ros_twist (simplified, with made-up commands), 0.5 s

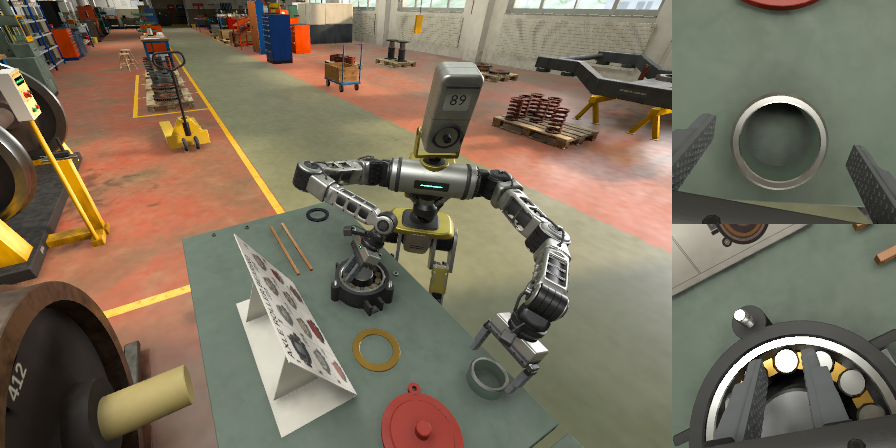R 423 -225 78, 23 -46 -86, -89 -45 0, 28. L 643 171 79, 17 -26 -95, -83 -55 0, 103. Base. Camera 1127 -95 774, -79 -19 -58, -24 97 0

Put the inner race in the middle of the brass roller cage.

right_twist: {linear: {x: -0.020, y: -0.068, z: 0.064}, angular: {x: 0.01, y: 0.00, z: -0.03}}
right_gripper: {position: 0.032}
left_twist: {linear: {x: 0.000, y: 0.002, z: -0.054}, angular: {x: 0.00, y: 0.00, z: 0.00}}
left_gripper: {position: 0.104}
cmd_vel: {linear: {x: 0.000, y: 0.000}, angular: {z: 0.000}}
